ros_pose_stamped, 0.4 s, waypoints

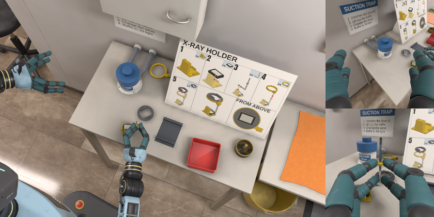R 476 -103 77, 92 40 1, 40 -92 4, 7, tips 18 -11 131, 19 13 132, -19 9 131, -19 -9 131. L 472 207 255, 74 -52 -43, -58 -82 0, 112, tips 19 66 131, 19 -66 131, -19 -66 131, -19 66 131. Base. Camera 154 -375 1252, 34 18 -92, 46 -89 0
right_pose: {position: {x: 0.4757, y: -0.1031, z: 0.0766}, orientation: {x: -0.686, y: -0.157, z: -0.698, w: 0.132}}
right_gripper: {position: 0.0073}
right_thumb: {thumb_x: 0.0184, thumb_y: -0.0108, thumb_z: 0.1309}
right_index: {index_x: 0.0186, index_y: 0.0127, index_z: 0.1315}
right_middle: {middle_x: -0.0186, middle_y: 0.0092, middle_z: 0.1310}
right_ring: {ring_x: -0.0186, ring_y: -0.0094, ring_z: 0.1309}
left_pose: {position: {x: 0.4721, y: 0.2070, z: 0.2550}, orientation: {x: 0.804, y: -0.257, z: 0.511, w: 0.162}}
left_gripper: {position: 0.1117}
left_thumb: {thumb_x: 0.0186, thumb_y: 0.0661, thumb_z: 0.1310}
left_index: {index_x: 0.0186, index_y: -0.0662, index_z: 0.1310}
left_middle: {middle_x: -0.0186, middle_y: -0.0662, middle_z: 0.1310}
left_ring: {ring_x: -0.0186, ring_y: 0.0662, ring_z: 0.1310}
base: {forward: 0.0000, left: 0.0000, turn_left: 0.000}

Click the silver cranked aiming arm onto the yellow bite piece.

right_pose: {position: {x: 0.4757, y: -0.1030, z: 0.0768}, orientation: {x: -0.686, y: -0.157, z: -0.698, w: 0.132}}
right_gripper: {position: 0.0172}
right_thumb: {thumb_x: 0.0184, thumb_y: -0.0159, thumb_z: 0.1304}
right_index: {index_x: 0.0186, index_y: 0.0172, index_z: 0.1306}
right_middle: {middle_x: -0.0186, middle_y: 0.0163, middle_z: 0.1305}
right_ring: {ring_x: -0.0186, ring_y: -0.0154, ring_z: 0.1304}
left_pose: {position: {x: 0.4716, y: 0.2078, z: 0.2551}, orientation: {x: 0.804, y: -0.257, z: 0.511, w: 0.162}}
